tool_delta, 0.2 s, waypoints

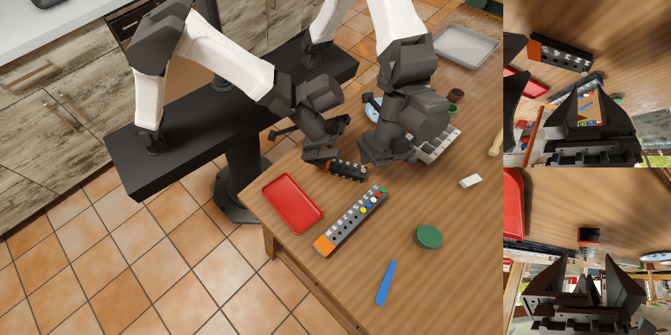R 157 591 350, 64 73 -25, 40 -3 92, 68. L 260 557 315, 5 93 -37, 99 0 13, 36. Camera 1468, -6 88 48, 100 7 0

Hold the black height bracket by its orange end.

R499501502500499500500 L503500507500502499500
